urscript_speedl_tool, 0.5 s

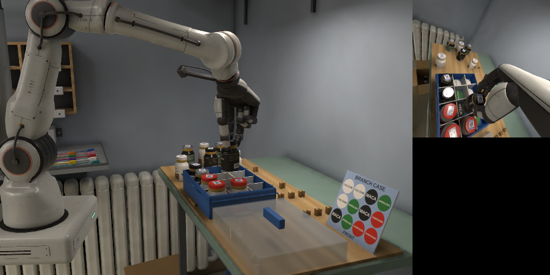R 67 249 1111, 0 100 0, 39 0 92, 33, tips 21 37 176, 34 92 178, 8 92 177, -14 61 80, -31 60 72. Base. Camera 446, 0 21 98, 100 1 0

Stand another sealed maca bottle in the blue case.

speedl(in_tool([-0.001, 0.004, 0.071, 0.00, 0.03, 0.00]), a=5)
rq_move(220)
set_thumb([0.000, 0.000, 0.000])
set_index([0.000, 0.000, 0.000])
set_middle([0.000, 0.000, 0.000])
set_ring([0.000, 0.000, 0.000])
set_little([0.000, 0.000, 0.000])
set_base([0.000, 0.000, 0.000])
